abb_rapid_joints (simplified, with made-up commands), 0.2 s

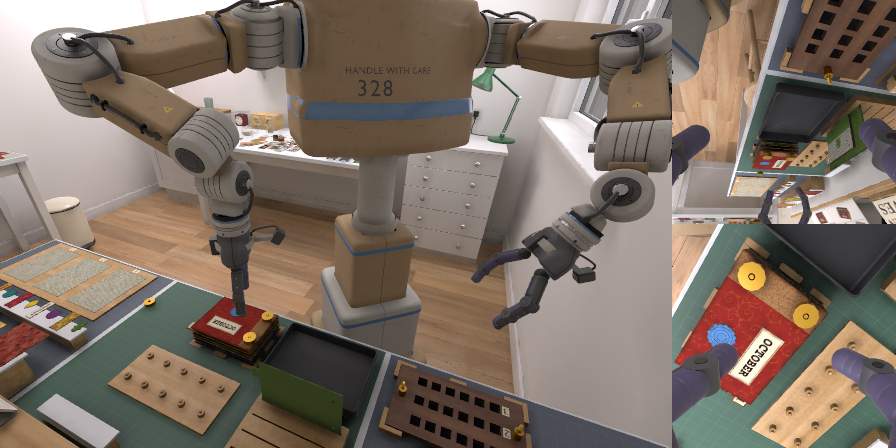R joints 71 66 -104 124 -67 -24 150, 235 -370 147, -1 0 -100, 100 -10 -1, 59, tips 0 -37 146, 0 38 147. L joints 88 9 -127 67 -27 37 -38, 413 35 196, -21 -53 -82, 93 -37 0, 95, tips 0 56 146, 0 -55 147. Torso joints 670. Base. Camera 735 -343 560, -84 26 -48, 29 96 1
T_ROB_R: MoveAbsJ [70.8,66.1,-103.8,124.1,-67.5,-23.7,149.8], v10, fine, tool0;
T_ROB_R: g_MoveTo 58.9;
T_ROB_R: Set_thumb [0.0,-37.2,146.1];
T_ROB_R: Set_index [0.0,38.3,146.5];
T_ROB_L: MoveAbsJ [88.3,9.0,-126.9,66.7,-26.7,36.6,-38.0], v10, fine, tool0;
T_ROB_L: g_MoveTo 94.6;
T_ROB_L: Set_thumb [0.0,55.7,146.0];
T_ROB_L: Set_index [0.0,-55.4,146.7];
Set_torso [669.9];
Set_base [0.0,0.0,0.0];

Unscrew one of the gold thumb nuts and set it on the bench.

T_ROB_R: MoveAbsJ [66.3,62.7,-103.4,115.3,-61.8,-24.1,153.0], v200, fine, tool0;
T_ROB_R: g_MoveTo 41.0;
T_ROB_R: Set_thumb [0.0,-28.6,146.1];
T_ROB_R: Set_index [0.0,28.5,146.5];
T_ROB_L: MoveAbsJ [88.3,9.1,-126.9,66.8,-26.7,36.6,-38.0], v10, fine, tool0;
T_ROB_L: g_MoveTo 95.1;
T_ROB_L: Set_thumb [0.0,55.9,146.0];
T_ROB_L: Set_index [0.0,-55.8,146.6];
Set_base [0.2,-0.1,0.0];
